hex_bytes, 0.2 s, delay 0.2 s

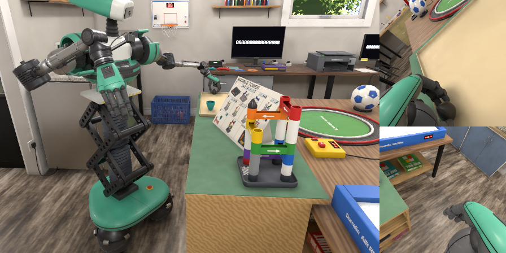R -210 265 823, 15 94 31, 36 24 -90, 96, tips 15 -12 123, 21 106 124, 4 106 125, -13 107 122, -28 104 102. L 190 546 2025, 0 100 1, -99 0 16, 27, tips 15 -25 124, 25 -67 125, 6 -67 125, -10 -40 60, -21 -40 55. Base. Camera 1338, 0 38 92, 100 0 0

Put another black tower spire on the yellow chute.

8008008008008008000008008008008008008008008008008008008008008008009747AF60E800800800E0A7FE84282680E7E380F8027E580D8017F47F87FC7F37F7800800800
